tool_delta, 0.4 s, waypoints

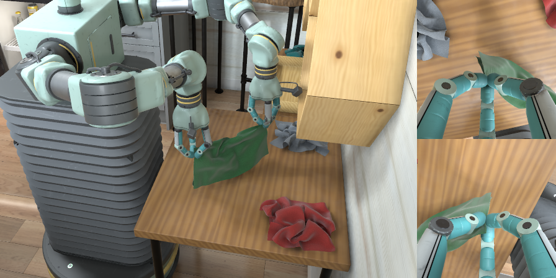R -38 698 833, 6 99 -9, -90 9 43, 0, tips 0 -9 145, 5 4 143, -6 5 143. L 166 698 970, 7 99 -9, 7 -9 -99, 1, tips 0 9 145, 7 -3 144, -9 -3 145. Base. Camera 846, 0 62 79, 100 0 0

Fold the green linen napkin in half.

R483528499502506532500t500510495i490494493m509494494 L510535506492500532499t500491495i489505493m513506493 B500500500
